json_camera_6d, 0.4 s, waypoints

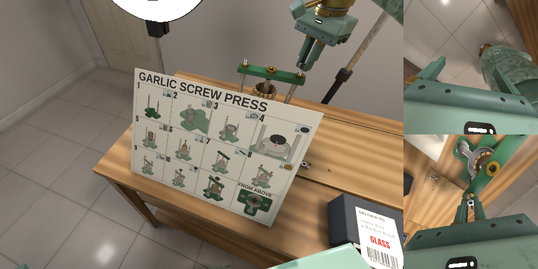R 276 -189 482, 0 62 78, -47 -69 55, 14. L -376 455 463, 0 63 78, 97 -18 15, 110. Base. Camera 1302, 0 -63 -78
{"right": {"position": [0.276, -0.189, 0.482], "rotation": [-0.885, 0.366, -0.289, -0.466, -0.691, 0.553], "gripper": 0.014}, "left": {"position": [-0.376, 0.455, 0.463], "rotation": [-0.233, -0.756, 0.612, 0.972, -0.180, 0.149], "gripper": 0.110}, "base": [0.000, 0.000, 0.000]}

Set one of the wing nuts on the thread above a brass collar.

{"right": {"position": [0.276, -0.179, 0.494], "rotation": [-0.957, 0.228, -0.177, -0.288, -0.748, 0.598], "gripper": 0.000}, "left": {"position": [-0.376, 0.455, 0.463], "rotation": [-0.235, -0.754, 0.614, 0.972, -0.180, 0.150], "gripper": 0.110}, "base": [0.000, 0.000, -0.001]}
